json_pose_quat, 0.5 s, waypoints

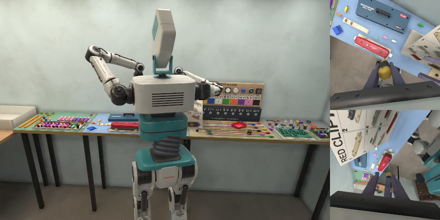R 389 -18 254, 0 68 -73, -100 0 0, 44. L 357 98 225, 0 1 -100, 33 -94 0, 35. Base. Camera -1049 264 712, 91 -23 -35, -24 -97 2
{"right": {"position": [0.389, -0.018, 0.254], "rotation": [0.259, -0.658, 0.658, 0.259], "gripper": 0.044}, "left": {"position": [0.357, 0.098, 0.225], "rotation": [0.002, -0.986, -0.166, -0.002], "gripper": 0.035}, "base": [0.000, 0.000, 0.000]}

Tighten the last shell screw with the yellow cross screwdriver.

{"right": {"position": [0.390, -0.018, 0.254], "rotation": [0.259, -0.657, 0.659, 0.259]}, "left": {"position": [0.358, 0.103, 0.219], "rotation": [0.003, -0.973, 0.229, -0.001], "gripper": 0.001}}
